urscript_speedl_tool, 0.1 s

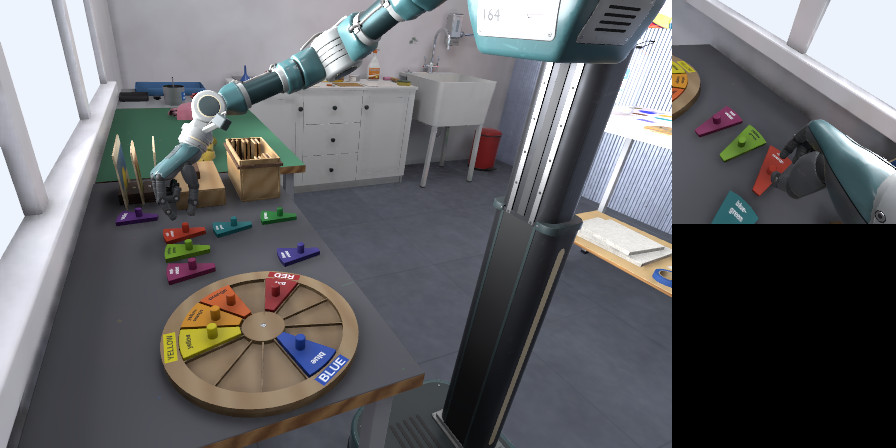R -300 371 737, 16 97 -20, -77 0 -63, 11, tips 15 29 125, 15 66 125, 6 43 74, -10 40 66, -22 39 59. Base. Camera 425, 3 46 89, 100 -6 0

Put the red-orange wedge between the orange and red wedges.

speedl(in_tool([0.000, 0.000, 0.000, 0.00, 0.00, 0.00]), a=5)
rq_move(225)
set_thumb([0.000, 0.000, 0.000])
set_index([0.000, 0.000, 0.000])
set_middle([0.000, 0.000, 0.000])
set_ring([0.000, 0.000, 0.000])
set_little([0.000, 0.000, 0.000])
set_base([0.000, 0.000, 0.00])
